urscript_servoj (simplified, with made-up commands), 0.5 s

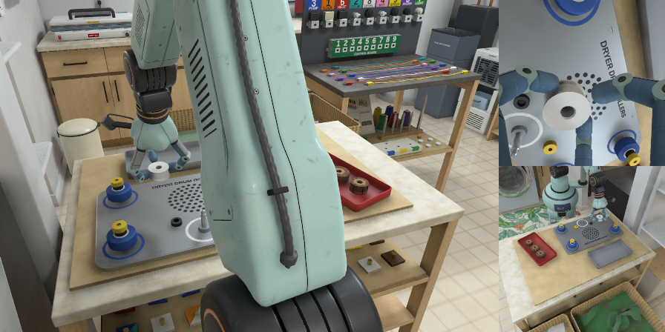R joints -24 18 107 -7 30 61, 473 221 115, 26 13 -96, 82 -55 15, 38, tips 0 -32 135, 16 9 128, -24 17 133. Torso joints 225. Base. Camera -225 36 524, 86 -3 -50, -3 -100 0
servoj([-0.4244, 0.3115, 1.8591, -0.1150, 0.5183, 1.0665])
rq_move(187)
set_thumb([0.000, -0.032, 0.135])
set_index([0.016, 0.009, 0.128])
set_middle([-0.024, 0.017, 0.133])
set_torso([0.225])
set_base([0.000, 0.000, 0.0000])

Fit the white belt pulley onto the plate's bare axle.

servoj([-0.2603, 0.1397, 2.1469, 0.1391, 0.4706, 0.4973])
rq_move(215)
set_thumb([0.000, -0.021, 0.129])
set_middle([-0.018, 0.005, 0.128])
